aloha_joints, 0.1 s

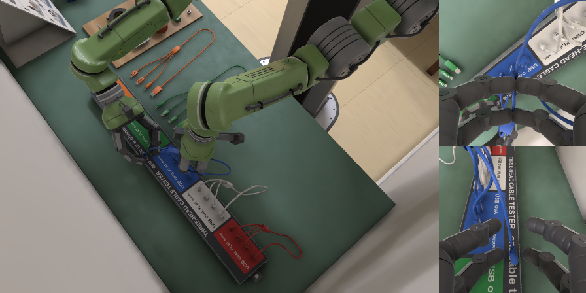R joints 12 20 35 27 85 -98 21, 644 -110 71, 23 78 -59, 97 -23 7, 24, tips 18 -19 146, 18 22 146, -18 18 146, -18 -17 145. L joints -19 18 50 40 141 125 12, 599 -9 140, 9 -12 -99, 81 58 0, 0, tips 18 8 131, 18 -5 132, -18 -7 132, -18 7 132. Torso joints 735. Base. Camera 829 185 980, -32 -17 -93, -61 79 6
[-0.340, 0.317, 0.868, 0.697, 2.463, 2.182, 0.216, 0.00, 0.018, 0.008, 0.131, 0.018, -0.005, 0.132, -0.018, -0.007, 0.132, -0.018, 0.007, 0.132, 0.209, 0.353, 0.608, 0.476, 1.480, -1.715, 0.367, 0.19, 0.018, -0.019, 0.146, 0.018, 0.022, 0.146, -0.018, 0.018, 0.146, -0.018, -0.017, 0.145, 0.735, 0.000, 0.000, 0.000]

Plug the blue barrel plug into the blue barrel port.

[-0.340, 0.316, 0.869, 0.699, 2.464, 2.182, 0.216, 0.00, 0.018, 0.000, 0.126, 0.018, 0.006, 0.124, -0.018, 0.005, 0.124, -0.018, -0.005, 0.124, 0.210, 0.354, 0.607, 0.475, 1.480, -1.715, 0.366, 0.20, 0.018, -0.020, 0.147, 0.018, 0.020, 0.147, -0.018, 0.020, 0.147, -0.018, -0.021, 0.146, 0.735, 0.000, 0.000, 0.000]
